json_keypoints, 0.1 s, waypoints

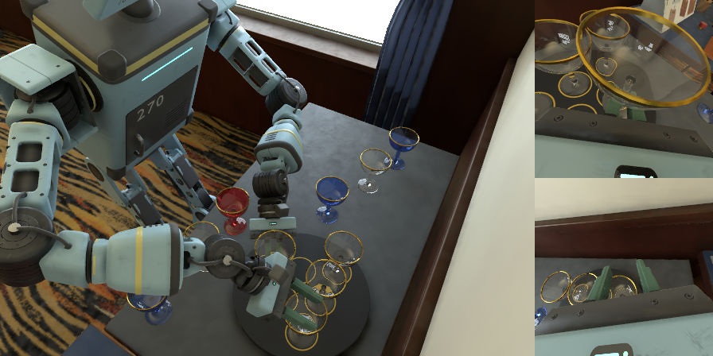R 687 -252 226, 80 22 -56, 27 -96 0, 44. L 547 -157 105, 50 -69 -53, -81 -59 1, 12. Base. Camera 772 -543 920, -36 57 -74, 84 54 0
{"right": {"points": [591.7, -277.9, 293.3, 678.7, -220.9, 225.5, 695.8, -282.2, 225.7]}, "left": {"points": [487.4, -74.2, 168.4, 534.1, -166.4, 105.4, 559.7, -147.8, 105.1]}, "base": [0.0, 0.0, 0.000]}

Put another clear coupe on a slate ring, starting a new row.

{"right": {"points": [591.4, -277.1, 293.0, 679.0, -221.0, 225.4, 695.6, -282.4, 225.7]}, "left": {"points": [517.3, -93.2, 130.1, 565.5, -183.7, 66.2, 587.9, -167.3, 65.9]}, "base": [0.4, 0.3, 0.000]}
